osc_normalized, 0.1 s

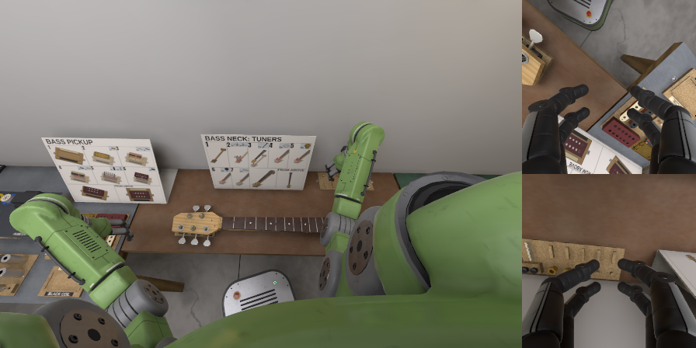R 429 -449 119, 8 0 -100, 17 99 1, 24, tips 18 -20 147, 18 20 147, -18 20 147, -18 -20 147. L 386 411 135, 0 0 -100, -39 92 0, 55, tips 19 36 147, 18 -36 147, -18 -36 147, -18 35 147. Base. Head -16 57. Camera 100 -19 796, 52 -15 -84, -28 -96 0

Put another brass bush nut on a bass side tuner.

[0.017, -0.150, -0.051, 0.001, -0.003, -0.043, 0.63, 0.000, 0.000, 0.000, 0.000, 0.000, 0.000, 0.000, 0.000, 0.000, 0.000, 0.000, 0.000, 0.000, -0.002, 0.001, 0.000, 0.000, 0.000, 0.13, 0.000, 0.000, 0.000, 0.000, 0.000, 0.000, 0.000, 0.000, 0.000, 0.000, 0.000, 0.000, 0.000, 0.000, 0.000, 0.000, 0.000]
